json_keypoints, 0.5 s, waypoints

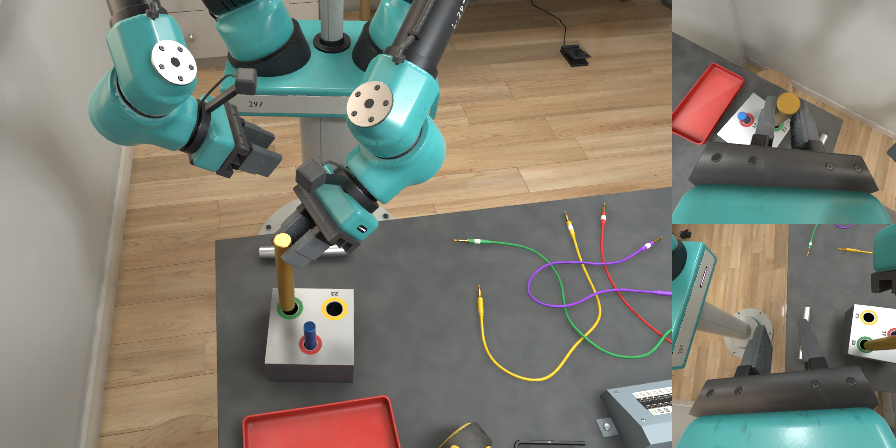R 552 -78 214, -25 74 -63, 95 32 0, 35. L 705 -29 198, 41 -72 -56, -87 -50 0, 21. Camera 1103 34 732, -63 -1 -77, -2 100 0
{"right": {"points": [581.9, -166.9, 289.0, 526.4, -86.9, 213.9, 578.1, -69.5, 213.9]}, "left": {"points": [655.9, 57.0, 265.2, 687.3, -39.2, 197.5, 723.1, -18.7, 197.5]}}

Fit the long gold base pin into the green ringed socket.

{"right": {"points": [581.8, -167.0, 289.0, 526.3, -86.9, 213.9, 577.9, -69.6, 214.0]}, "left": {"points": [656.8, 55.1, 264.9, 696.4, -34.2, 194.6, 714.1, -24.2, 194.6]}}
